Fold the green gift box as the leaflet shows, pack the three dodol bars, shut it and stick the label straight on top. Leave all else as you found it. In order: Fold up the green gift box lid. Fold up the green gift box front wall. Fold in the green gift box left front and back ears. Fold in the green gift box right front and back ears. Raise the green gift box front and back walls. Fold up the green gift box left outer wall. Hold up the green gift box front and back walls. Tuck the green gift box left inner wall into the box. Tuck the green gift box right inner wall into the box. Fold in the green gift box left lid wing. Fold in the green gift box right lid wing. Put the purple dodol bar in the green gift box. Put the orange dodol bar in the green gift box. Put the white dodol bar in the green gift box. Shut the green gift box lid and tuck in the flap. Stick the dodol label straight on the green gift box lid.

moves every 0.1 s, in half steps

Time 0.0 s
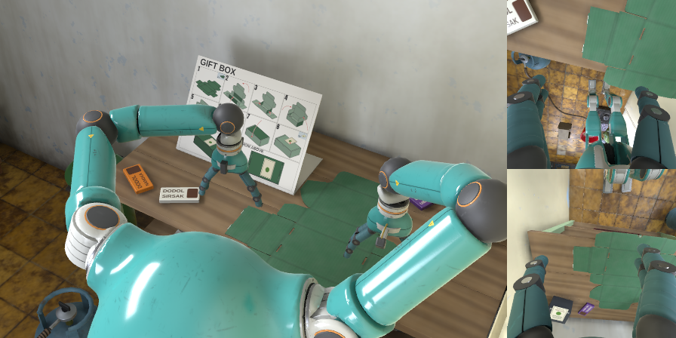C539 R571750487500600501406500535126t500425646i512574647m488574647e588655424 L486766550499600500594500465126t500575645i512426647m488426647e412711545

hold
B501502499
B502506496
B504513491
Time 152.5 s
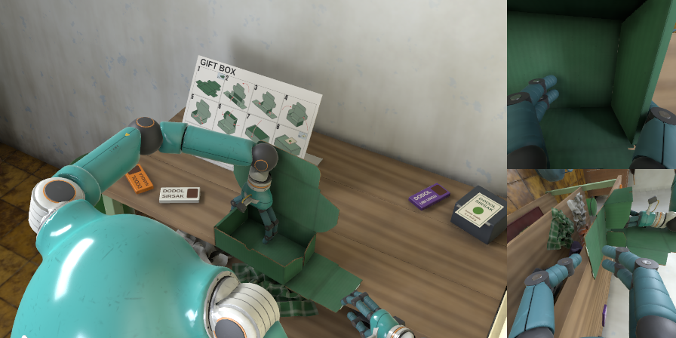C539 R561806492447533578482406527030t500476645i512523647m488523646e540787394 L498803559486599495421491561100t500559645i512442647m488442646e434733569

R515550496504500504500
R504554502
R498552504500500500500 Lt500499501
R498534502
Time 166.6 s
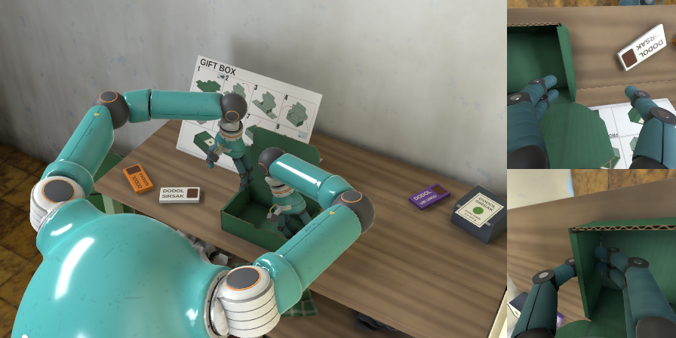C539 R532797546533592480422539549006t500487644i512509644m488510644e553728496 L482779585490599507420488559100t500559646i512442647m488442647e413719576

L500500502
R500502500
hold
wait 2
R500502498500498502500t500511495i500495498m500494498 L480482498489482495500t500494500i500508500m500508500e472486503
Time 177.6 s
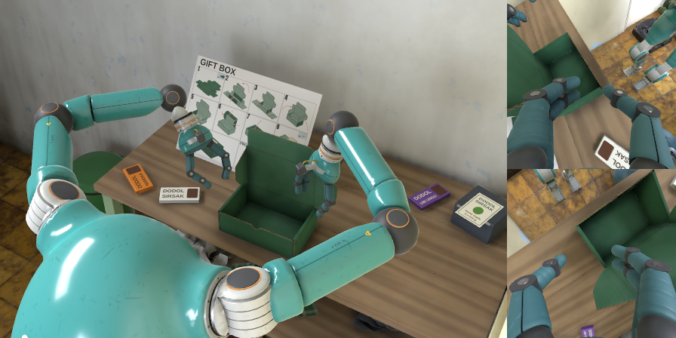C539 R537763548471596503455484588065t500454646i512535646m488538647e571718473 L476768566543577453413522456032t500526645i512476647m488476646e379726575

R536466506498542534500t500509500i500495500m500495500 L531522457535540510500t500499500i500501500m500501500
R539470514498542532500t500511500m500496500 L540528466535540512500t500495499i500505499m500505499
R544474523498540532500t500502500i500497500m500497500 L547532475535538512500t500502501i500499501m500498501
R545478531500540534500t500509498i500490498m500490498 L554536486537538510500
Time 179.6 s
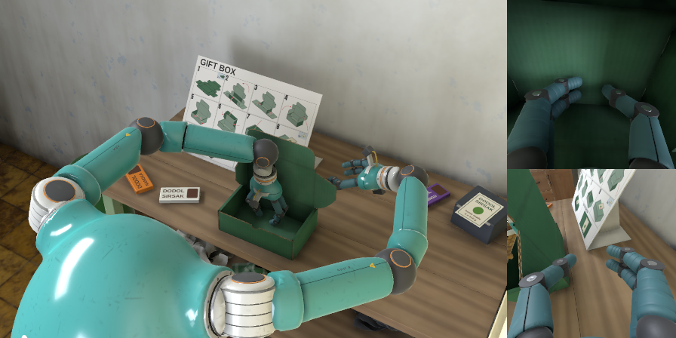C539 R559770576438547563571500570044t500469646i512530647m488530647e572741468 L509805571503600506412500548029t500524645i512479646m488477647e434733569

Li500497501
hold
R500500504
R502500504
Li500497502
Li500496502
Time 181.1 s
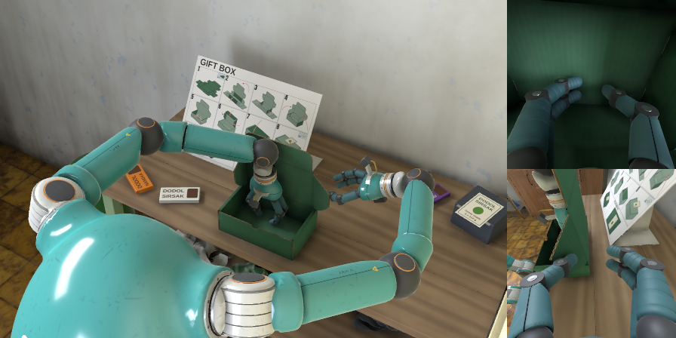C539 R553770562424547545551500586042t500471645i512530647m488530647e573740465 L509805571503600506413500548029t500524645i512479646m488477647e434733569

R461502471500492502500t500498500 Li500493503
R456502481
R454500497t500494501
R454500511t500494501 Li500492503
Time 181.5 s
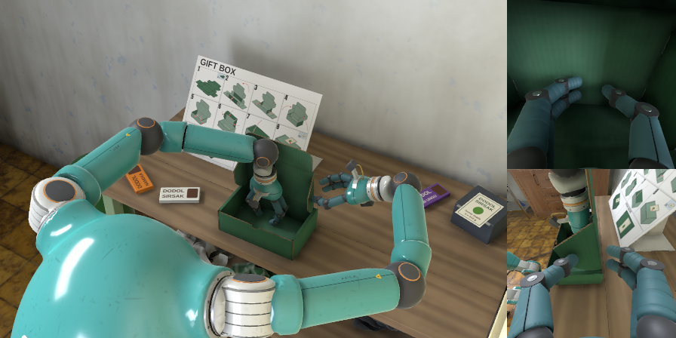C539 R543770559423547544549500587042t500471645i512530647m488530647e575742460 L509805571503600506413500548029t500524645i512479646m488477647e434733569

R455500521t500494501
R460502532e493496525
R468502535e490494531 Li500491503
R483500524e492500519
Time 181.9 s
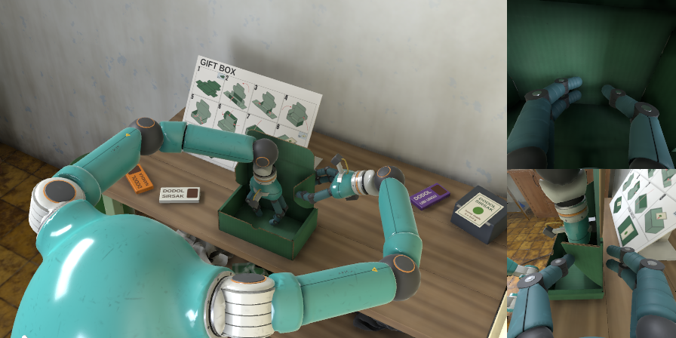C539 R535770565423546543549500587047t500466646i512530647m488530647e573741465 L509805572503600506413500548029t500524645i512478646m488477647e434733569

L498518500i500491503
Rt500501500
Lt500500501i500490504
hold
Rt500502500
L498518500i500489503
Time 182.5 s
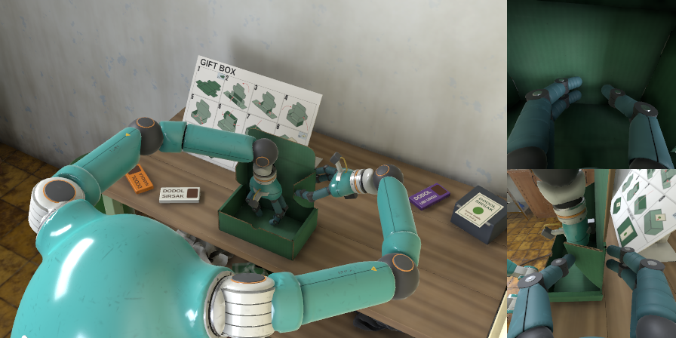C539 R535770566423546543549500587046t500467646i512530647m488530647e573742466 L509804572504600506413500548029t500524646i512478647m488477647e434733569

R502504504t500502500
Rt500502500
Lt500501500i500489503
Rt500502500
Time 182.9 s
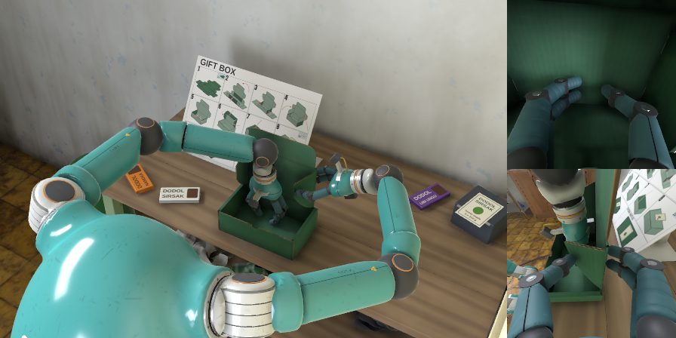C539 R535770566423546543549500587044t500468646i512530647m488530647e573742466 L509804572504600506413500548029t500523646i512478646m488477647e434733569

Li500489503
R502502504t500501500i500495500m500495500 Lt500501500i500488503
R499502508502500502500t500500499
R499502510t500500499i500495500m500495500
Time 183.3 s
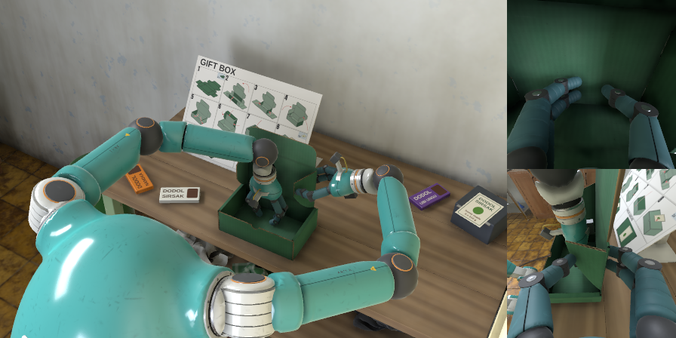C539 R535770566422545544549500587040t500469645i512526647m488526647e572742466 L509805572504600506413500549029t500524645i512478646m488477647e433733569

R499502510502500504500t500499500i500495500m500494500
R499502512502500504500i500495500m500495500 Li500487503
R497504512502500504500i500495500m500494500
R497502512502500504500i500495500m500494500
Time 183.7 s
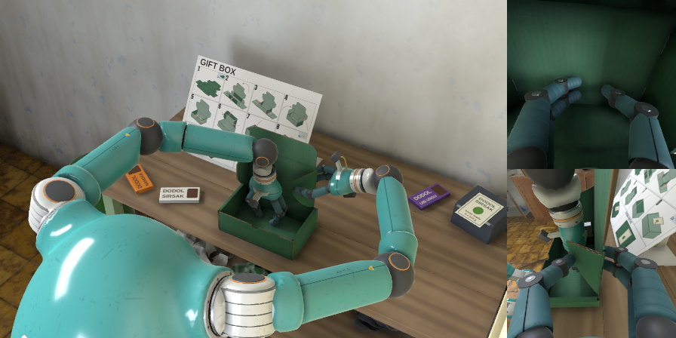C539 R535770568421543544549500587036t500468645i512521647m488520647e571743468 L509805572504600506413500549029t500524645i512478646m488477647e433733569

R499502510504502504500i500495500m500494500 Lt500502500
R499502508i500495500m500494500
R499502506i500495500m500494500 Li500487504
Ri500495500m500499500
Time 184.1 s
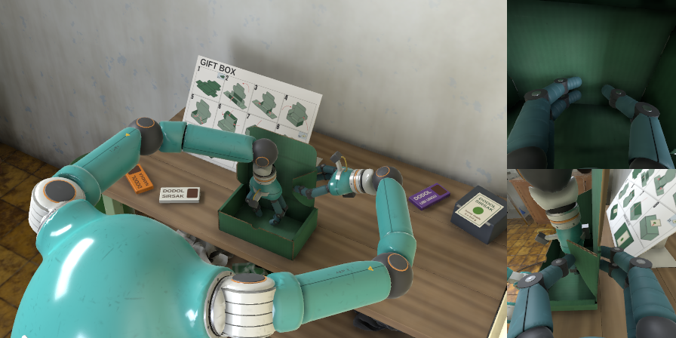C539 R534770570421541545549499587031t500467646i512515647m488514647e571745469 L509805572504600506413500549029t500524645i512478646m488477647e433733569

Ri500495500 Li500486504
Ri500498500
Rt500510498i500494498m500491497 Lt500501501
Rt500519495i500488495m500484494
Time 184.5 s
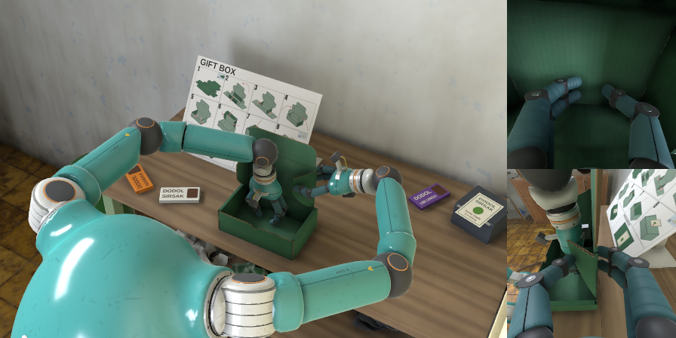C539 R534770570421541545549499587025t500470645i512512646m488512646e571745469 L509805572504600506413500549029t500524645i512478646m488477647e433733569

Rt500526491i500482491m500480491 Li500485504
Rt500520493 Lt500502501
Rt500515495i500486495m500482493
hold
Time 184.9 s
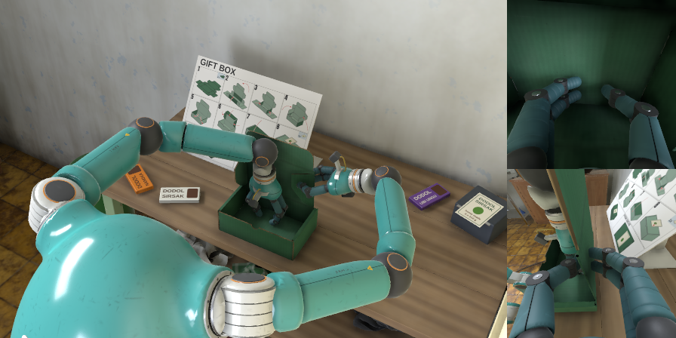C539 R534770570421541545549499587003t500483642i512503643m488504644e570745469 L509805572504600506413500549029t500523645i512477646m488477647e433733569

hold
Rt500515495i500488495m500483492 Li500485504
Rt500516494i500488494m500482491 Lt500503501
R502500500
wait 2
Rt500509497i500493497m500490496 L498506498
R502500498t500501500i500499500m500499500 L498492498
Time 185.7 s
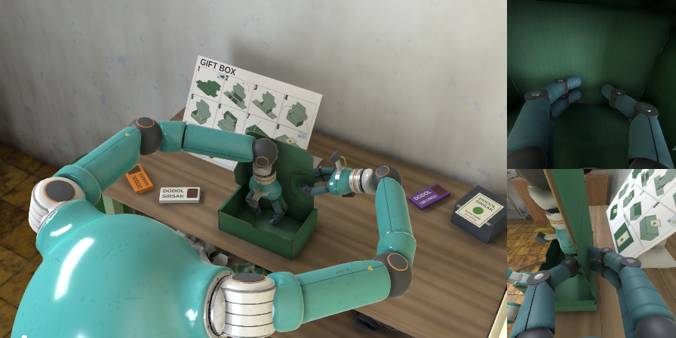C539 R534770570421541545550499587003t500483643i512502644m488503646e571745469 L508804572503600506413500549031t500525646i512476647m488477647e433733569

R501500492494498495500t500499500i500502500m500502500 L502470498t500501500e500476502
R500500484491498489500t500497500i500503500m500503500 L502448500t500499499i500495501e502464502
R508500481t500497499i500504499m500504499 L500438500t500498499i500509498
R516500484t500491501i500513501m500512500 L496440496i500512497
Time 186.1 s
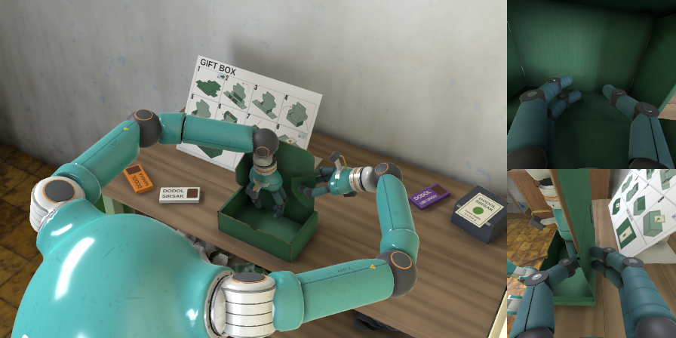C539 R535770567423546543549500587011t500479644i512506645m488507646e572742467 L509795572503600506412500548036t500525646i512466650m488477647e433727570

R518502482t500480501i500526501m500525500 L493440487i500511497
R521502478t500476501i500527501 L488444479i500506498
R523502476t500479500m500517500 L492464485
R527500479t500494500i500508500m500508500
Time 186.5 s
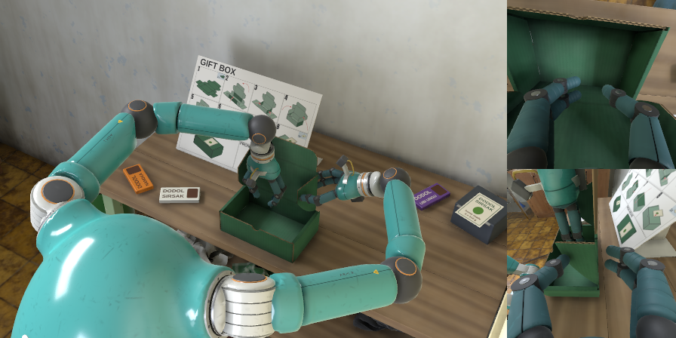C539 R540770562423546543549500587058t500456645i512532646m488529646e574742463 L507784568503600507412500548030t500524645i512476647m488477647e431721571

R532502483t500502500 L500500500
R536500486t500507501i500499501 L500502500
R538498482t500507501
R538496480t500507500
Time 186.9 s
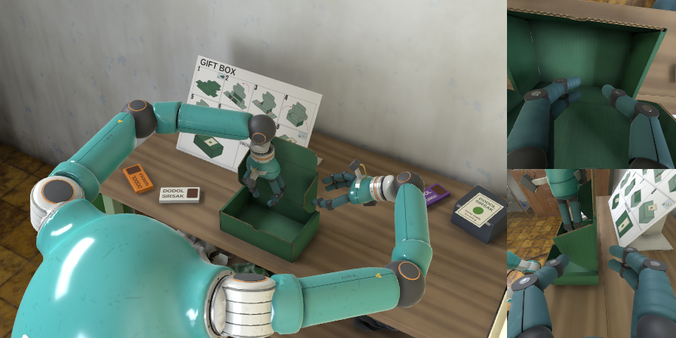C539 R547770558422546543549500587057t500459646i512533647m488532646e575741460 L507784569503600506412499548030t500524645i512476647m488477647e431721571

R539496478t500507500e508486487
R536496480e507486489
R523496489e503494494
Rt500501500e500500498
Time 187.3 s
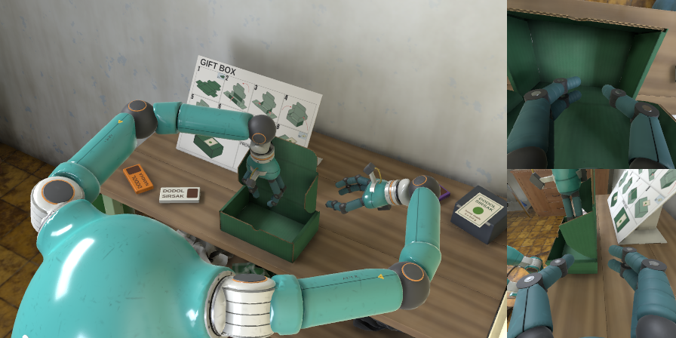C539 R555769554423546543549500587050t500466646i512533647m488532646e576739458 L507784568503600506412499548030t500524645i512476647m488477647e431721571

hold
hold
hold
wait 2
R498500498
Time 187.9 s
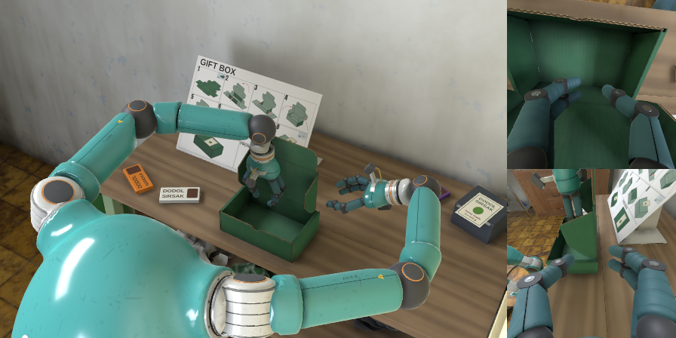C539 R554769554423546543549500587050t500466646i512533647m488532646e576739458 L507784568503600506412499548030t500524645i512476647m488477647e431721571

hold
hold
hold
R522510504502490480500 L468494476500508498500e471488511
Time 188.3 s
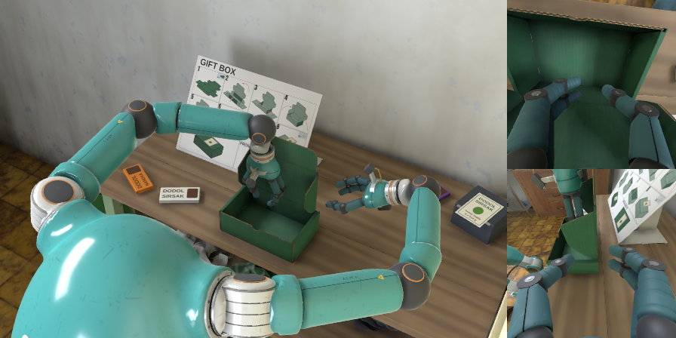C539 R555769554423548542548499588050t500466646i512533647m488532646e576739457 L506784568503600506413500549030t500524645i512476647m488477647e431721571

R541518511504480460500 L436490457500514498500
R547518513505476452500 L412492474500516498500
R547524511503474452500 L403500499500514500500
R549522512503474452500 L400502513500514500500
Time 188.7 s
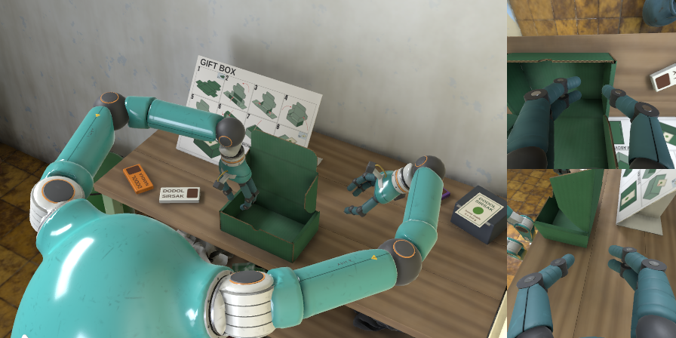C539 R566774556437571531527483595050t500466646i512533647m488532646e573734468 L487782564505600507419500558030t500524645i512476647m488477647e414719576

R547522511505476452500 L401504517500514500500
R545522509505476452500 L399508519500512500500e397490503
R545522509505474452500 L399510517500512500500e396484494
R545522511505474452500 L401510517500514500500e397488486
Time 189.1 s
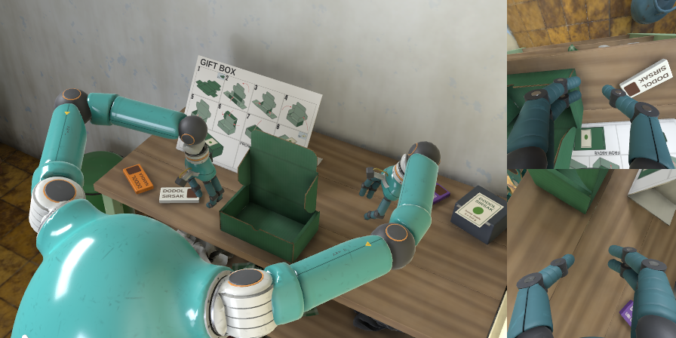C539 R577779558461589524500474597050t500466646i512533647m488532646e570729474 L465784568507600506425501566030t500524645i512476647m488477647e391717577

R545522511505476452500 L401510519502514498500
R545524509505476452500 L401512519502514498500
R545524507505476452500 L401512519500514500500
R545524507505476452500 L401510519500514500500
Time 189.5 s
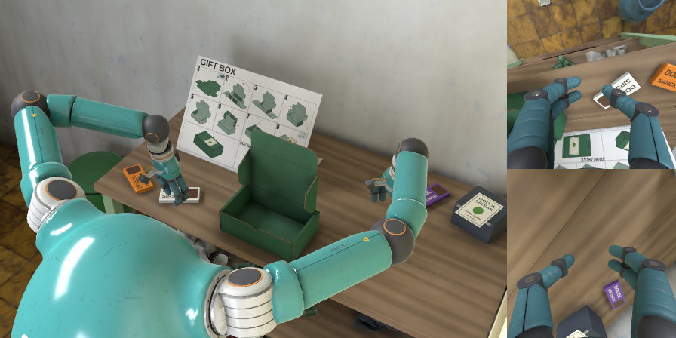C539 R587784560491597523473476593050t500466646i512533647m488532646e570727475 L443786572509599506433501574030t500524645i512476647m488477647e367715571

R545524509505476454500 L401510521502514500500
R545526509505476454500 L401512521502514500500
R544526507505476454500 L401512521500514500500
R540524506505478456500e509498491 L401512521500514498500
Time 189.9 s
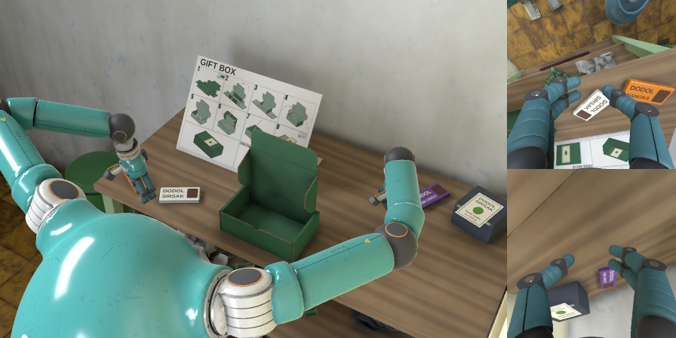C539 R598790562521594527449487585050t500466646i512533647m488532646e571727473 L421789577510599506441501581030t500524645i512476647m488477647e348709558

R534520506504482464500 L401510523502516498500
R520510504502488480500 L401510523502516500500
L403510521502516500500
L413510518500514500500
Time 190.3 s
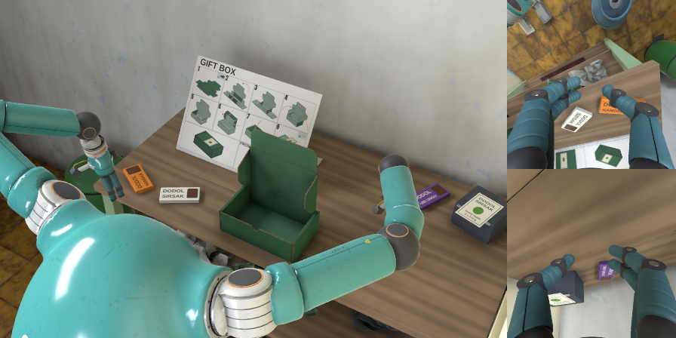C539 R602792562530591530442493581050t500466646i512533647m488532646e572727472 L400791581512599505451501587030t500524645i512476647m488477647e336702544

R500502500 L428508516500512500500
L446506514500510500500
L461504510500508500500
L479502506
